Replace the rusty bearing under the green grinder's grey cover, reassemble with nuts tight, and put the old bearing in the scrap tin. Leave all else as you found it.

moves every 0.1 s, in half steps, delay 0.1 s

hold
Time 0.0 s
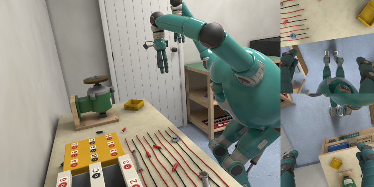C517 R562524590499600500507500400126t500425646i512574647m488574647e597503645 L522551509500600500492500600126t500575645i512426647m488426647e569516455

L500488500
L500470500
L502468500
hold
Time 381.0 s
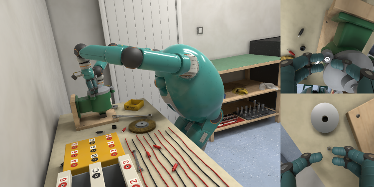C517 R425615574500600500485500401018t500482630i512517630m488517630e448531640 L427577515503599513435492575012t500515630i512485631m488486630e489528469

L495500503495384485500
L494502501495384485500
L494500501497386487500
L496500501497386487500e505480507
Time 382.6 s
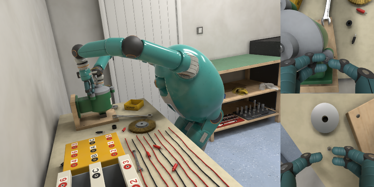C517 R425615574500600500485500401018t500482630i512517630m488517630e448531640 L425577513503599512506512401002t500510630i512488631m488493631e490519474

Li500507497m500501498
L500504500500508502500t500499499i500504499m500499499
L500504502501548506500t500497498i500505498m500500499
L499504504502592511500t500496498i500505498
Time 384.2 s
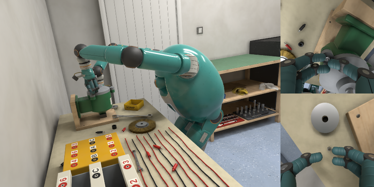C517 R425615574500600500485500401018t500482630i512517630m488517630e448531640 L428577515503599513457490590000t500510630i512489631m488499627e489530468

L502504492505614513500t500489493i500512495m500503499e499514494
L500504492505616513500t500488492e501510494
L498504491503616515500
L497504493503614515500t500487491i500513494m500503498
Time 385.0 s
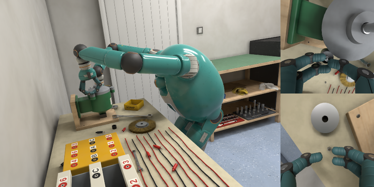C517 R425615574500600500485500401018t500482630i512517630m488517630e448531640 L427577513504599512592492537000t500510630i512489632m488500628e488534467

L493504496505614515500
L492504498503608513500t500490493i500511494m500502498e497506504
L494504499500568508500t500497498i500504498m500501499
Lt500501500i500499500m500499500
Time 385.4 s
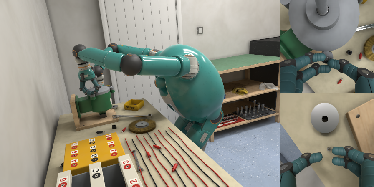C517 R425615574500600500485500401018t500482630i512517630m488517630e448531640 L426577513503599512590502457000t500509630i512488632m488500627e487537468

Lt500503500i500498499m500498500
Lt500504500i500496500m500496500
Lt500505500i500495500m500495500
Lt500507501i500495500m500489502
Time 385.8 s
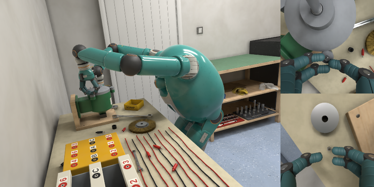C517 R425615574500600500485500401018t500482630i512517630m488517630e448531640 L426578512503599512590502456003t500512629i512486631m488497627e487537468

Lt500507501m500490503
Li500497499m500492502
Li500499500m500495502
L500500500t500501501i500500499
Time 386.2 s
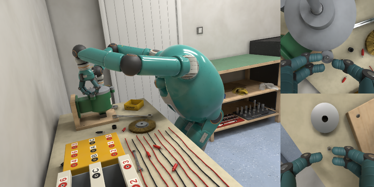C517 R425615574500600500485500401018t500482630i512517630m488517630e448531640 L426578512503599512590502456017t500519630i512482631m488487630e487537468

Lt500498500i500501500
Lt500497500
Li500503500
hold
L500500500500494498500t500498499
L502498500499454494500
L504496501498410489500
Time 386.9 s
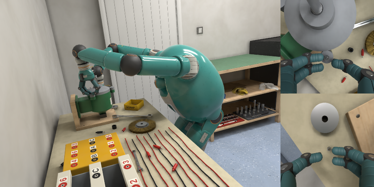C517 R425615574500600500485500401018t500482630i512517630m488517630e448531640 L426578512504599512592501462014t500517630i512485630m488486631e487536468

L506496501497390487500t500498499
L506498501497386485500
L505498503497384485500t500501500e504484499
L504498503495386485500t500501500
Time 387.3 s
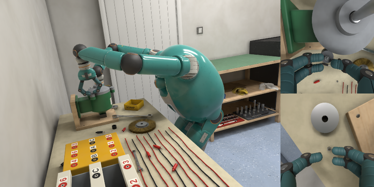C517 R425615574500600500485500401018t500482630i512517630m488517630e448531640 L427577513504599513591492541012t500515629i512485630m488486631e488534467

L503498505495386485500
L503502507497384485500
L501500506497384487500
L501498504497386485500e504482503
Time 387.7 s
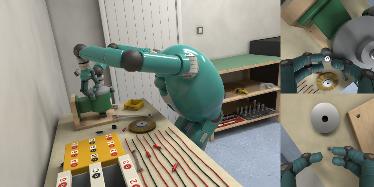C517 R425615574500600500485500401018t500482630i512517630m488517630e448531640 L428577514504599513537487592013t500516629i512485630m488486631e488532468

L499498506497386485500
L497500505495386485500
L497500505497386485500
L495500503497386485500
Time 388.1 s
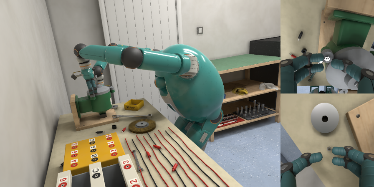C517 R425615574500600500485500401018t500482630i512517630m488517630e448531640 L427577515504599513454490588013t500516629i512485630m488486631e489529469

L496500501495384485500
L495500503495386485500e502480511
L496500501495386487500
L494500499497386487500
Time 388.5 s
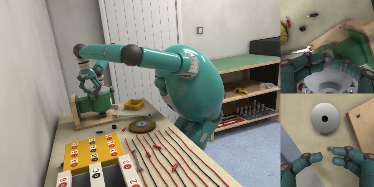C517 R425615574500600500485500401018t500482630i512517630m488517630e448531640 L426577515503599513401502512013t500516629i512485630m488486631e489525471

L494500499497386485500
L495502497497386485500
L496502497495386485500
L499504496495386485500e504480509
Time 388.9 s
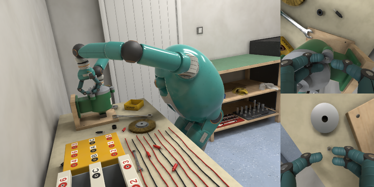C517 R425615574500600500485500401018t500482630i512517630m488517630e448531640 L425577515503599513420510441013t500516629i512485630m488486631e489523472

L499506496497386485500
L499506496497392487500t500496500i500504500m500504500
L499504496498432491500t500495500i500505500m500505500
Lm500505500
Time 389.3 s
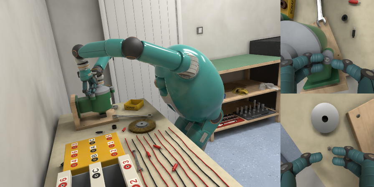C517 R425615574500600500485500401018t500482630i512517630m488517630e448531640 L425577514503599512498513401010t500514629i512487630m488487631e490519473

Lt500496500i500504500m500505500
L500504500498500500500t500497500i500499500m500505500
Lt500499500m500505500
Lt500497498i500504498m500502498
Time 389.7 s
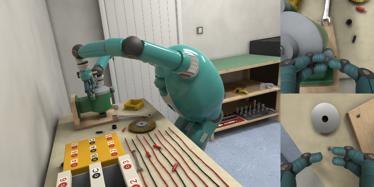C517 R425615574500600500485500401018t500482630i512517630m488517630e448531640 L425577514503599513503513401003t500511629i512489631m488492631e490519473

Lt500494495i500508496m500505496
L500504500500510502500t500490492i500511494m500507494
L500504502501550506500m500506496
L501502506502592511500t500489493i500513494m500505498
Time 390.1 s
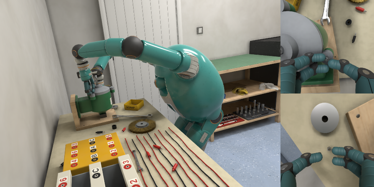C517 R425615574500600500485500401018t500482630i512517630m488517630e448531640 L425577514502599513496513401000t500510629i512488631m488499627e490520473

L501502506503612515500
L503502507503618515500
L505502505503618515500t500489493i500514493m500503498e497512495
L505502505503618515500
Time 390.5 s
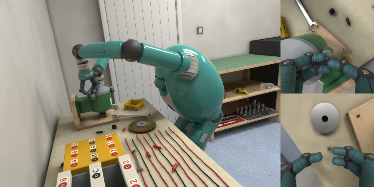C517 R425615574500600500485500401018t500482630i512517630m488517630e448531640 L425577515503599513424510435000t500509629i512488631m488500627e489523472

L505502503505618515500
L506502501505616515500
L506502499505616515500
L507502497503616515500
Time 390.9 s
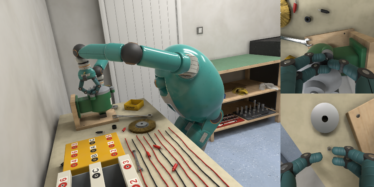C517 R425615574500600500485500401018t500482630i512517630m488517630e448531640 L426577515503599513400502505000t500509629i512489631m488500627e489526470

L507502497503616515500e502510492
L505504495505616515500
L505504495505614515500
L504504493505614515500t500487491i500514493m500504498
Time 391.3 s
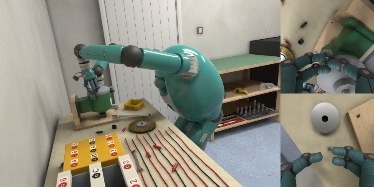C517 R425615574500600500485500401018t500482630i512517630m488517630e448531640 L427577515503599513448490585000t500510630i512489631m488500627e489530468

L502504492503616515500
L500504492503616515500
L500504492503616513500e498512498
L500504490503614513500e501508496
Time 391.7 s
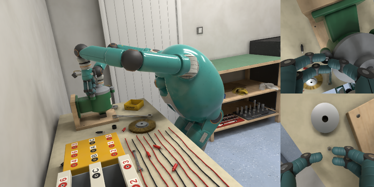C517 R425615574500600500485500401018t500482630i512517630m488517630e448531640 L427577514503599513522487597000t500510630i512489631m488501627e488532468

L500504490503614515500
L496504491503614515500
L493504493503616513500
L493504494503616513500
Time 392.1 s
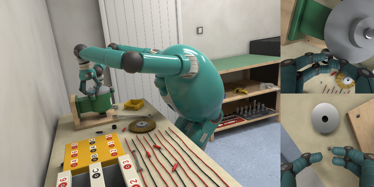C517 R425615574500600500485500401018t500482630i512517630m488517630e448531640 L427577513503599512593492537000t500510630i512488632m488501627e487535468

L493504496503614515500
L493504496503606515500t500490493i500512494m500502498
L493502494502566509500t500497498i500504498m500501499
L495502495502524502500t500501500i500499500m500499500
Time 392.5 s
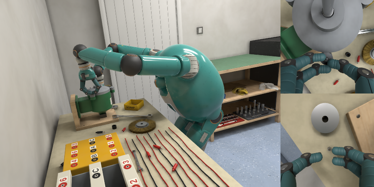C517 R425615574500600500485500401018t500482630i512517630m488517630e448531640 L426577513503599512591502459000t500509630i512489632m488501627e487537468

Lt500503500i500497500m500498500
Lt500504500i500495500m500496500
L498502498t500505501i500494500m500495500
Lt500507501m500489502
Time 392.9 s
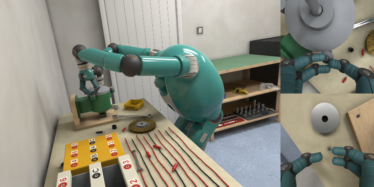C517 R425615574500600500485500401018t500482630i512517630m488517630e448531640 L426578513503599512589503455001t500511629i512487632m488499627e486538468

Li500498499m500489502
Lt500505500i500502499m500491502
Lt500504500m500495502
Lt500502500
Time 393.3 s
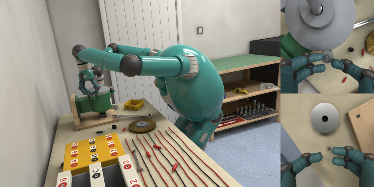C517 R425615574500600500485500401018t500482630i512517630m488517630e448531640 L426578512504599512589502455015t500518630i512484631m488487629e486538468

Lt500498500
Lt500497500
Lm500499500
Lt500498500
L500500500500494500500
L502498500499458496500t500498500e502486498
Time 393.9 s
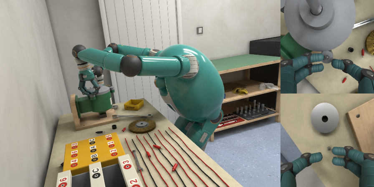C517 R425615574500600500485500401018t500482630i512517630m488517630e448531640 L426578512503599512590502456014t500517630i512485631m488486631e487538468

L504496501496418489500
L504496501497400487500t500498499
L506498501497396487500
L506498501497394487500t500500499
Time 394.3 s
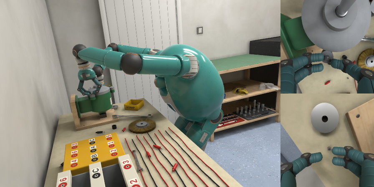C517 R425615574500600500485500401018t500482630i512517630m488517630e448531640 L427577513504599512600496504013t500515630i512485631m488485631e487535468

L505500503497396487500t500501500
L503500505497396485500
L501502504497396485500
L501502506497396487500e506484501
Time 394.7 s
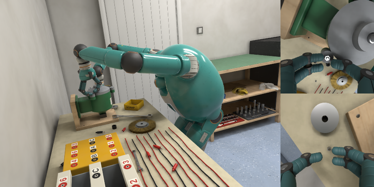C517 R425615574500600500485500401018t500482630i512517630m488517630e448531640 L428577513504599512559488580013t500516629i512485631m488485631e488533467

L501502504496402489500t500496500i500505500m500504500
L502502502497438493500t500495500m500505500
L500502502500478498500i500505500
Lt500496501i500505500m500505500
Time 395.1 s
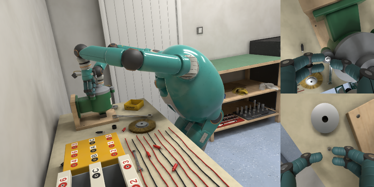C517 R425615574500600500485500401018t500482630i512517630m488517630e448531640 L428577514503599513507487599006t500512629i512489631m488489631e489531467

Li500501500m500505500
Lt500502500m500505500
L500504500t500498498i500503499m500501499
Lt500494495i500506497m500503497
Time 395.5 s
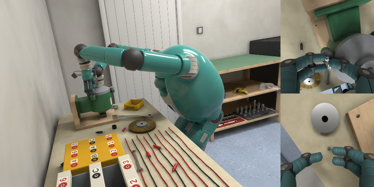C517 R425615574500600500485500401018t500482630i512517630m488517630e448531640 L428577514503599513506487599002t500511630i512490631m488494631e489531467

Lt500489493i500510495m500506495
Lt500487491i500511494m500507495
L500502500500508500500m500506497
L500504498501546504500i500513494
